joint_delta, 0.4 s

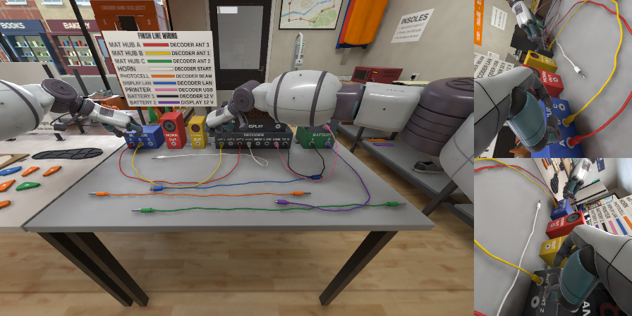R joints 136 26 -99 83 90 -37 -31, 927 76 94, 52 -2 -85, 14 99 7, 7, tips 24 39 133, 26 78 136, 9 54 93. L joints 137 59 -102 67 135 -56 -98, 924 476 94, 52 2 -85, -13 99 -6, 6, tips 24 -39 133, 26 -77 135, 9 -55 93. Torso joints 280. Base. Head 0 33. Camera 266 0 400, 84 0 -54, 0 -100 0

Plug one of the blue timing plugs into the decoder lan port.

R510522490536464504561499t500501500i500500500m500500500 L507519499539487511520501t500501500i500499500m500500500 B500500500
